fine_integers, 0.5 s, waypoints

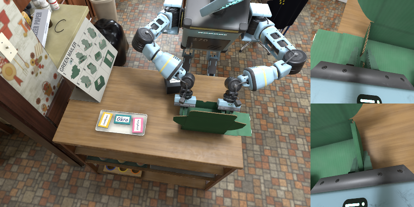R 634 -111 884, 55 1 -84, 2 -100 1, 9. L 637 117 890, 67 0 -75, 1 -100 1, 24. Base. Camera 1161 -164 1879, -51 -9 -86, -16 99 -2
63418,-11055,88380,30098,287,8997,940,63682,11667,89013,29328,260,11166,2448,0,0,0

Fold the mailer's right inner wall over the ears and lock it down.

63421,-11052,85982,30140,421,8869,794,63893,11676,88675,29410,232,11214,2448,-9,-43,3
